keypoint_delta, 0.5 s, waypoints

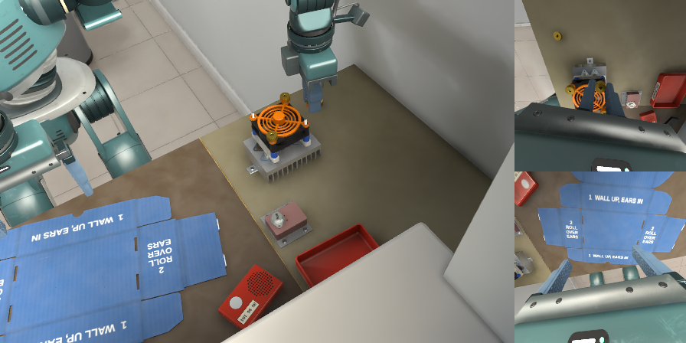R -342 471 330, 0 100 0, -87 0 -49, 110. L 39 537 564, 0 100 -1, 23 -1 -97, 18. Base. Camera 1459, -8 79 61, 99 10 0

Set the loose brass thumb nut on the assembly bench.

R500500500 L558536562472500511530499491 B500500500
